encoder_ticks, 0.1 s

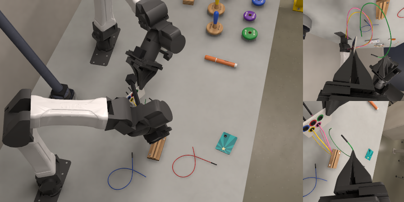R joints 21 -5 110 42 62 86, 352 -64 185, 27 60 -75, 75 35 56, 0. L joints 36 7 92 67 42 -82, 285 13 176, -31 -70 -65, 85 -51 15, 2. Camera 544 -771 1278, -16 55 -82, 97 23 -4
2282,1996,3303,2527,2753,3022,0,2462,2124,3092,2809,2525,1120,2

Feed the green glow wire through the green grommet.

2282,1996,3303,2527,2753,3021,0,2462,2123,3092,2809,2525,1120,0
